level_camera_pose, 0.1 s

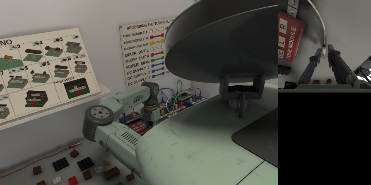R 13 649 840, -2 99 -12, 84 -4 -53, 20. Base. Camera 706, -3 43 90, 100 8 0
R503662460498599488584496447020 B500500500

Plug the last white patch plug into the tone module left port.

R503664460
